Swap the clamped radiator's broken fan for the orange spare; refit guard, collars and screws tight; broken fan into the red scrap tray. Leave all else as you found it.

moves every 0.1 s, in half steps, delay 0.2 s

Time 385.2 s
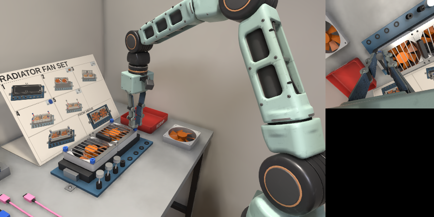C524 R482599443500600501439501421019e540495387

R500500500500386500500
R500500500500388500500e522508524
R500500500500388500500
R500500500500388500500
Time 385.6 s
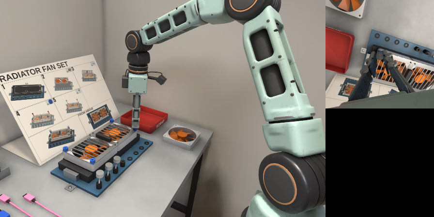C524 R482599443500600501521501402019e544496390

R500500500500386500500
R500500500500388500500
R500500500500388500500
R500500500500386500500
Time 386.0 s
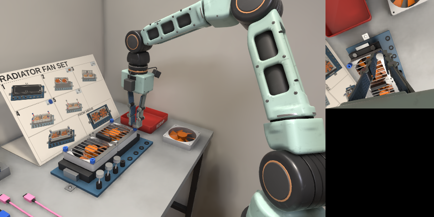C524 R482599443500600501588501453019e549498395

R500500500500388500500e524520529
R500500500500388500500
R500500500499386498500
R500500500499414498500
